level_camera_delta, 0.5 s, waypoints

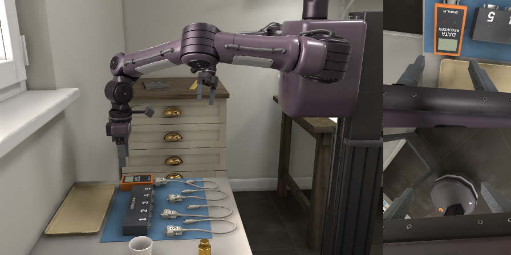R 59 347 1554, -13 94 -32, 49 34 80, 110. L -216 402 1000, 0 100 0, 7 0 -100, 72. Base. Camera 505, 0 29 96, 100 1 0

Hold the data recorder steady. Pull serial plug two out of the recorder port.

R445585377481502494500 L500500500 B500500500
